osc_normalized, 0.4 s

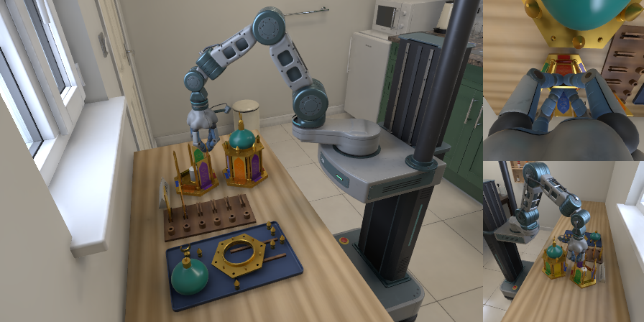R 544 -232 152, 0 0 -100, 71 71 0, 6, tips 0 -12 156, 12 0 156, 0 12 155, -12 0 156. Base. Camera 664 800 730, -20 -82 -54, -96 28 -7

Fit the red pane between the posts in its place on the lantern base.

[0.002, -0.003, -0.057, 0.000, 0.001, 0.009, 1.00, 0.000, 0.000, 0.000, 0.000, 0.000, 0.000, 0.000, 0.000, 0.000, 0.000, 0.000, 0.000, 0.000, 0.000, 0.000]
